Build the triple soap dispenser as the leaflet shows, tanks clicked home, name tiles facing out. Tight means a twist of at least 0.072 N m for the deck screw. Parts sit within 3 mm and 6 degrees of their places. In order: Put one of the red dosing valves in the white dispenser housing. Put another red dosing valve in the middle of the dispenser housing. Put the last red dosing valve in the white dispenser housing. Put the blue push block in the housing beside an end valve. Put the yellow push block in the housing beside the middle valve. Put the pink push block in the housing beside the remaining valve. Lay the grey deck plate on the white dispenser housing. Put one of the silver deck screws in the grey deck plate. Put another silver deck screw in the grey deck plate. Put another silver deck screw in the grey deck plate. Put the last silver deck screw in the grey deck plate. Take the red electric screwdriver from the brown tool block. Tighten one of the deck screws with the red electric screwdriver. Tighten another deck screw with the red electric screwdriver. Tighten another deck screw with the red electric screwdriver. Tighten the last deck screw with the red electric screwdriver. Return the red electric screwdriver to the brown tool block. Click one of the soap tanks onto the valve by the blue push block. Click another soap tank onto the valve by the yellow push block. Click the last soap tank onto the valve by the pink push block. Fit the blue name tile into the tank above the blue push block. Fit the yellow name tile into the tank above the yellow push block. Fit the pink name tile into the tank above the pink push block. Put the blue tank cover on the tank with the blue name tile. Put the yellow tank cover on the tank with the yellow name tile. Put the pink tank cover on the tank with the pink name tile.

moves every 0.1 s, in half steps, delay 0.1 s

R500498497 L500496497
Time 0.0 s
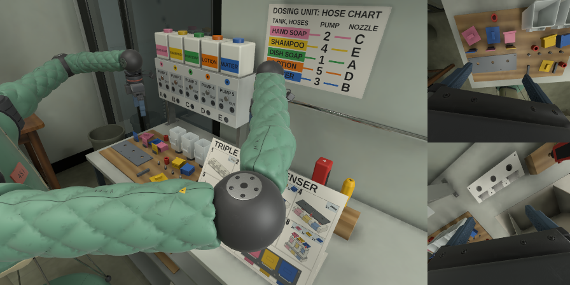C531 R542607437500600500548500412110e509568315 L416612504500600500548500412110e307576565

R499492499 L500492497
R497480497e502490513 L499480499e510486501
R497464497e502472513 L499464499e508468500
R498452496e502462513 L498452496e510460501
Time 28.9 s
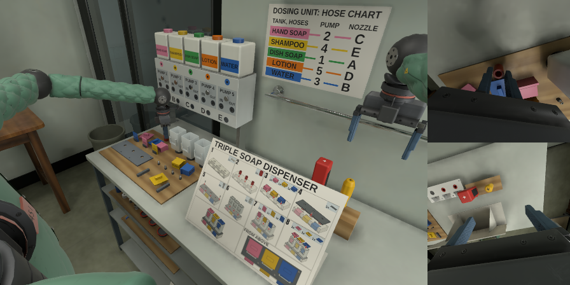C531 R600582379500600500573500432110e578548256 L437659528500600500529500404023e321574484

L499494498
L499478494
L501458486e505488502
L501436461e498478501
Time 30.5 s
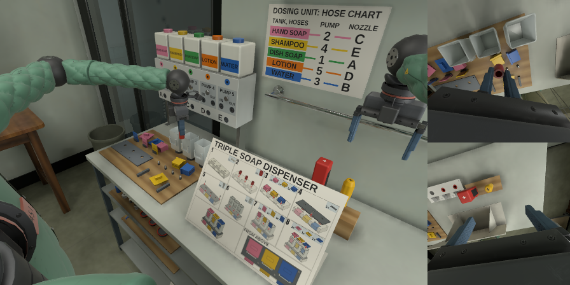C531 R601582379500600500573500432110e578548256 L469623473499600500530500404022e340563489

L617500456
L619500460e633510493
L617504460e634504486
L619510464e636512478
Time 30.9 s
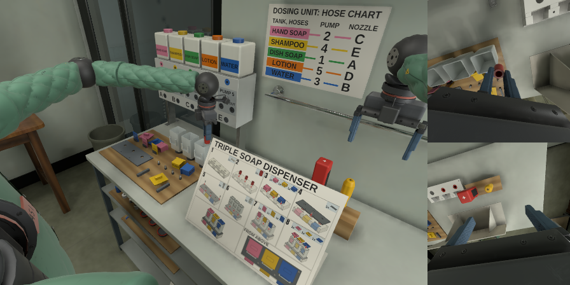C531 R601582379500600500573500432110e578547256 L496624463499600500529500404022e369564489

L620514468e630516472
L621524475
L617536484
L602550499
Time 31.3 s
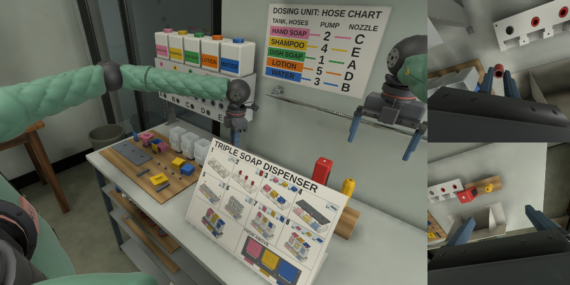C531 R601582379500600500573500432110e578547255 L523629456499600500529500404022e396565483

L583564514
L556570519e566542466
L536566516e546538472
L516552512e532534480
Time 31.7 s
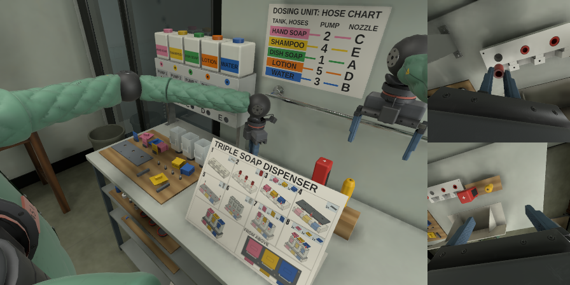C531 R601582379500600500573500432110e578547256 L540643458499600500529500404022e414573476

L504532507e522526486
L499514503
hold
hold
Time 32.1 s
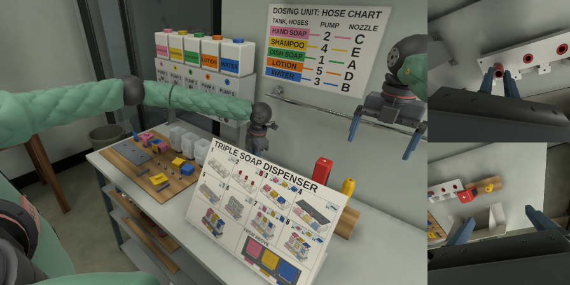C531 R601582379500600500573500432110e578547255 L542650459500600500529500404022e417576474

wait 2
L496496500
L494496501
hold
L496498500
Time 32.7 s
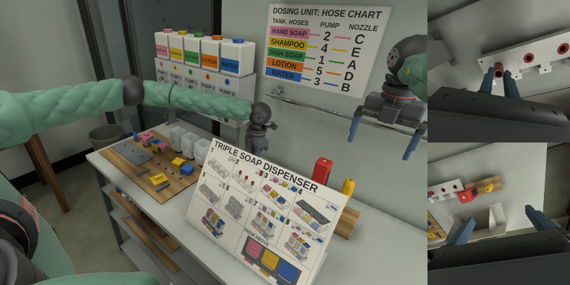C531 R601582379500600500573500432110e578547255 L542650460500600500529500404022e416577474

hold
hold
hold
L498500501
L498506501
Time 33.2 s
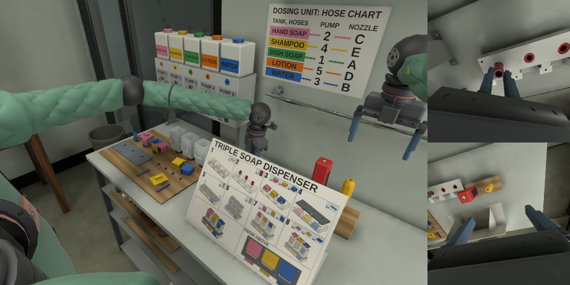C531 R601582379500600500573500432110e578547255 L542650460500600500529500404022e416577474

L497508499
L497508499
L497508499
L497508499
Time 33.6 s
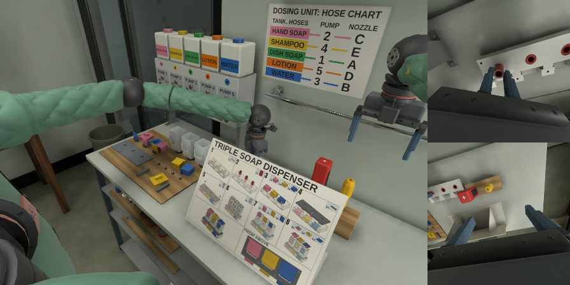C531 R601582379500600500573500432110e578547255 L542653460500600500529500404022e416578474

L497506499
L497508499
L497508499
L497508499
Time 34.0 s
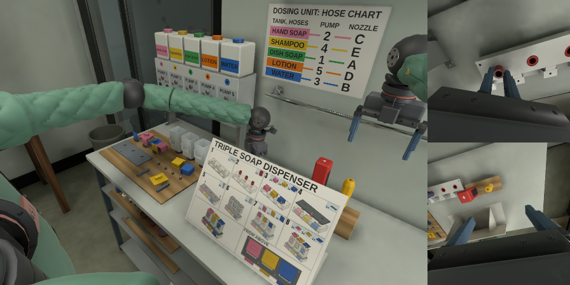C531 R601582379500600500573500432110e578547255 L542655460500600500529500404022e416579474

L497508499
L496508500
L496504500
hold
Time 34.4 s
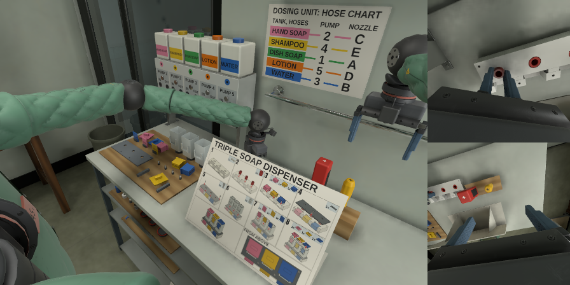C531 R601582379500600500573500432110e578547255 L541657460500600500529500404022e417581473

hold
L498496501500500500510
hold
hold
hold
